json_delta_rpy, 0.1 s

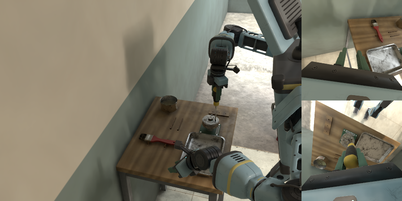R 355 -66 230, 0 0 -100, -59 80 0, 29. L 438 367 179, 64 -30 -71, -42 -91 1, 31. Base. Camera 209 1133 1053, 30 -76 -57, -94 -33 -7

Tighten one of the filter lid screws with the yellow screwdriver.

{"right": {"position": {"x": 0.3, "y": -1.4, "z": -0.5}, "rotation": {"roll": 0.0, "pitch": 0.0, "yaw": -11.1}, "grip": 0.01}}
